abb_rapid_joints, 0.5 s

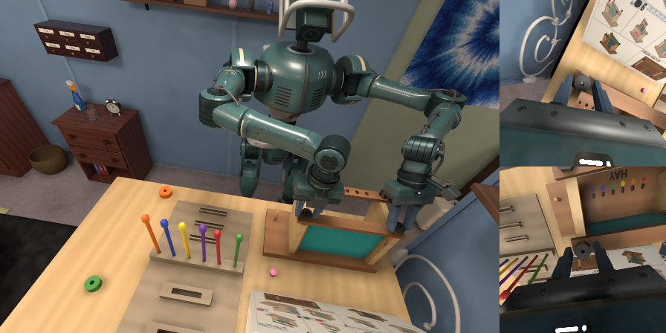R joints 98 17 -93 72 -82 91 -115, 538 -65 223, 0 1 -100, 18 98 1, 39. L joints 99 38 -97 91 76 -73 -124, 592 178 222, 42 0 -91, 1 -100 0, 37. Torso joints 506. Base. Camera 869 -304 719, -71 15 -69, 12 99 9
T_ROB_R: MoveAbsJ [97.9,17.0,-93.3,72.2,-82.3,91.0,-114.6], vmax, fine, tool0;
T_ROB_R: g_MoveTo 38.6;
T_ROB_L: MoveAbsJ [98.7,37.7,-97.2,90.6,76.4,-73.2,-123.8], vmax, fine, tool0;
T_ROB_L: g_MoveTo 37.4;
Set_torso [506.3];
Set_base [0.0,0.0,0.0];

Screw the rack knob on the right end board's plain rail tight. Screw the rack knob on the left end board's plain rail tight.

T_ROB_L: MoveAbsJ [99.7,37.7,-96.4,90.2,77.4,-74.3,-124.4], vmax, fine, tool0;
T_ROB_L: g_MoveTo 38.9;
